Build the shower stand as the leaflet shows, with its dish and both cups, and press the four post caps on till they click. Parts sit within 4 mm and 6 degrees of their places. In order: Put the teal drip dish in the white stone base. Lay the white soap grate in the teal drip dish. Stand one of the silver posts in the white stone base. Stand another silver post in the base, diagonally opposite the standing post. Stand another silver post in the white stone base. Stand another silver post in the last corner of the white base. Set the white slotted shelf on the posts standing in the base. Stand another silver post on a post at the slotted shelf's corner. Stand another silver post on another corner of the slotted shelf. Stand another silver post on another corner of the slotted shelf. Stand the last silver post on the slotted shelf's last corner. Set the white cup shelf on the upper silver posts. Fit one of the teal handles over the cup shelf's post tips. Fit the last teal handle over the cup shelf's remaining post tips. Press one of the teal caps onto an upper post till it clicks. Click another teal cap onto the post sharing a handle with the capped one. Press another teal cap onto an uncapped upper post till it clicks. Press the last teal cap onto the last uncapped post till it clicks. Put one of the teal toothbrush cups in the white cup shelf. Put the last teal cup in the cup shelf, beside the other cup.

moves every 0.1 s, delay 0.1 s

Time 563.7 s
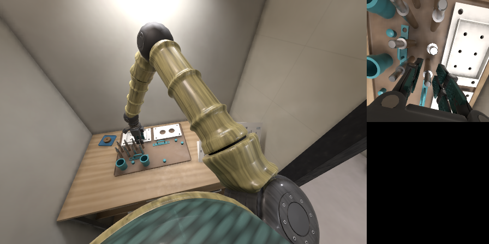C542 R418681393501600500491500600033e476523364 E464543

R500508499e497506501
Re499502500
hold
R500499500500500500466
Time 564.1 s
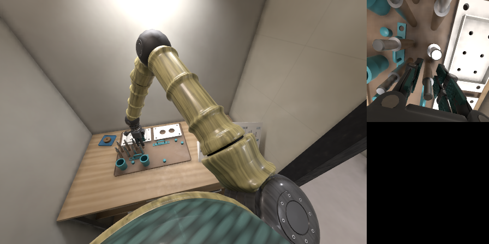C542 R418684393501600501491500600033e475524365 E464543

R500500500
hold
hold
hold
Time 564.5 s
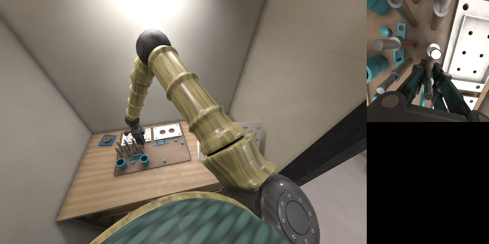C542 R418684393501600500491500600014e475524365 E464543

hold
hold
hold
R500499499
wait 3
R500491500
R500480501
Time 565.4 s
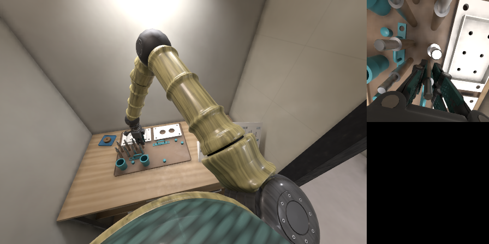C542 R418683393501600501491500600014e476523364 E464543

R505466504
R513460510
R529471524
R545488535
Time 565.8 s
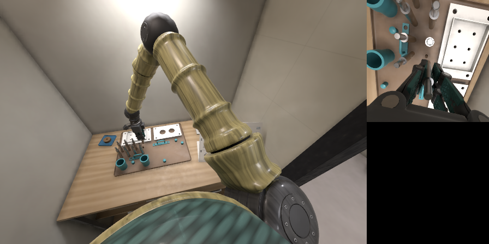C542 R424669398501600501491499600014e485513365 E464543

R553498540
R555499538
R555498534
R555497532
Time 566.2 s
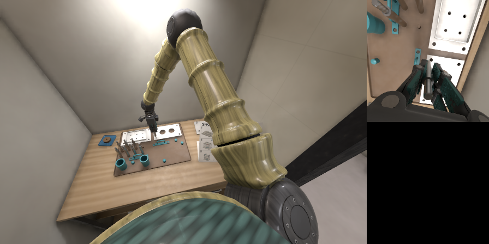C542 R448668414501600500491500600014e505513373 E464543

R557497531
R559498531
R560498529
R559498527
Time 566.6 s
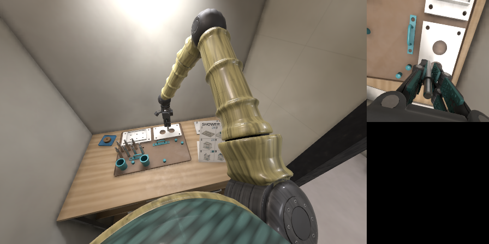C542 R474667428501600500491500600014e526513377 E464543

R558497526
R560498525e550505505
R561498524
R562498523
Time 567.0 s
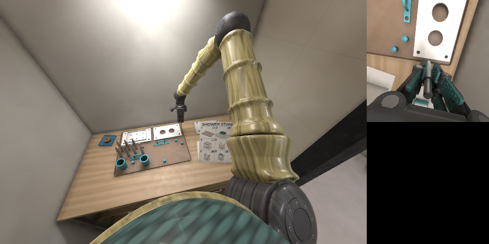C542 R500666439501600500491500600014e548515380 E464543

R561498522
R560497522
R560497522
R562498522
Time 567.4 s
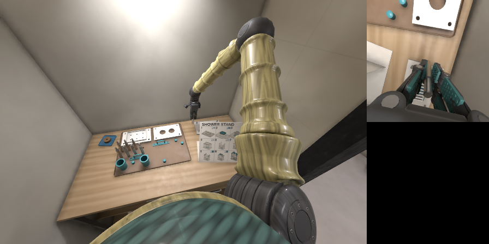C542 R527665449501600500491500600014e568519378 E464543

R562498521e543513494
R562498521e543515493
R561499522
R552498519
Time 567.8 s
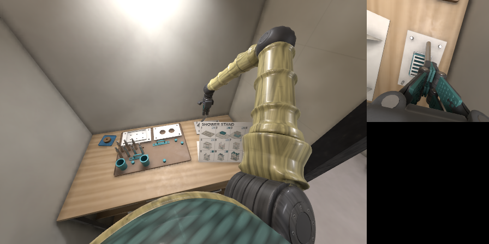C542 R554664458500600500491500600000e586525375 E464543

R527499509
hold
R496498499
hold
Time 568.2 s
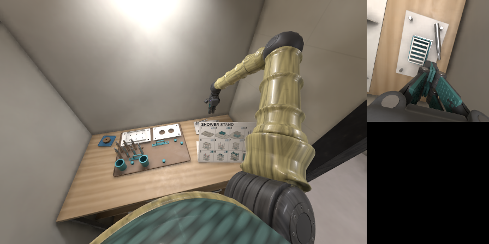C543 R559665460500600500491500600000e586526372 E464543

hold
R493501499501496500528
R489507502502490500500
R483515506504483501500
